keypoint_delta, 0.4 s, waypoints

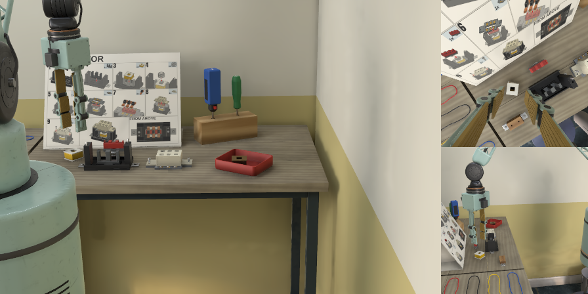R -434 522 1855, 1 100 0, 76 -1 -65, 56. Base. Camera 637, -1 31 95, 100 2 0

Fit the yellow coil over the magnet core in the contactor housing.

R496500501496499501496501501 B500500500
